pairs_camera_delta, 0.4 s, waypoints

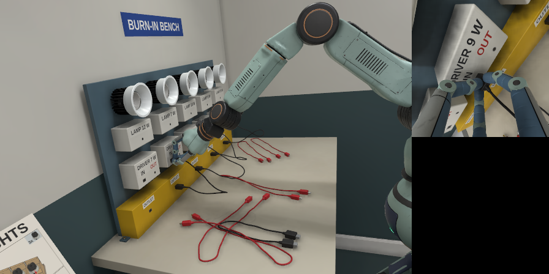R -103 72 1044, -65 54 54, 62 78 -5, 8, tips 0 -4 141, 16 5 144, -14 5 145. Base. Camera 1298, -13 -95 -27

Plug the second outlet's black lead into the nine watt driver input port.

position x=+2 y=+0 z=+0 rotation rx=+0.1 ry=+0.0 rz=+0.1 grip=+5 thumb thumb_x=+0 thumb_y=-4 thumb_z=+0 index index_x=+2 index_y=+2 index_z=+0 middle middle_x=-2 middle_y=+2 middle_z=+0 | base forward=+0 left=+0 turn_left=+0.0
